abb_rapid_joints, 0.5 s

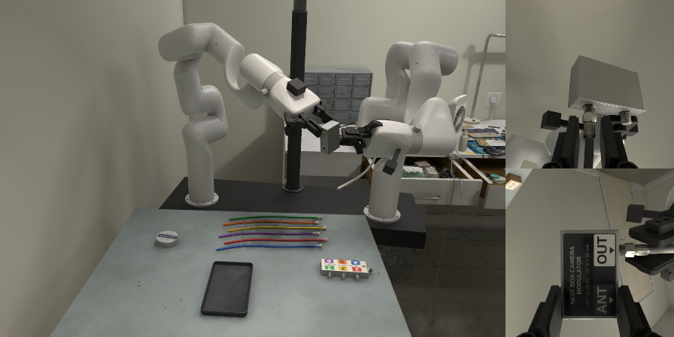R joints 58 -15 -2 130 50 -1 143, 430 101 371, 52 75 -41, -74 63 21, 44. L joints 10 -37 -22 158 90 77 -4, 398 175 330, 32 -94 10, 46 24 85, 17. Camera 1442 110 665, -91 -16 -38, -17 98 0
T_ROB_R: MoveAbsJ [57.8,-14.6,-2.2,129.5,50.5,-0.8,142.8], vmax, fine, tool0;
T_ROB_R: g_MoveTo 44.1;
T_ROB_L: MoveAbsJ [10.2,-36.7,-22.3,158.2,89.8,76.9,-4.4], vmax, fine, tool0;
T_ROB_L: g_MoveTo 17.3;

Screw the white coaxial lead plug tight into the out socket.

T_ROB_R: MoveAbsJ [58.0,-14.6,-2.3,129.5,50.7,-0.8,142.6], vmax, fine, tool0;
T_ROB_R: g_MoveTo 34.4;
T_ROB_L: MoveAbsJ [8.1,-38.6,-11.7,143.0,61.4,70.5,-21.7], vmax, fine, tool0;
T_ROB_L: g_MoveTo 0.0;
